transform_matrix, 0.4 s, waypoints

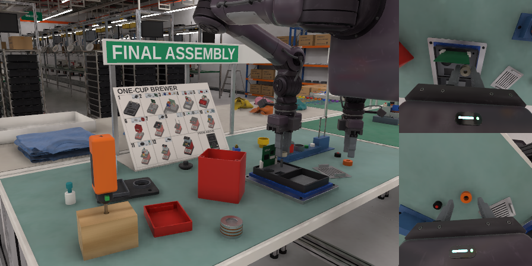R 276 -323 49, -1 0 -100, -64 77 1, 58. L 340 -30 84, 0 0 -100, -1 -100 0, 25. Base. Camera -271 778 374, 77 -60 -23, -61 -79 1
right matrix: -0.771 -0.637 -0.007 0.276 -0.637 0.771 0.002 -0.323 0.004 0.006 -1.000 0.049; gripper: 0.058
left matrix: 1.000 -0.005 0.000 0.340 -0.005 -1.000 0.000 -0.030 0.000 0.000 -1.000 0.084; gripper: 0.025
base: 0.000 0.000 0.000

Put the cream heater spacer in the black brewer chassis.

right matrix: -0.770 -0.638 -0.006 0.276 -0.638 0.770 0.002 -0.321 0.004 0.006 -1.000 0.049
left matrix: 1.000 -0.005 -0.001 0.341 -0.005 -1.000 0.000 -0.029 -0.001 0.000 -1.000 0.083; gripper: 0.016
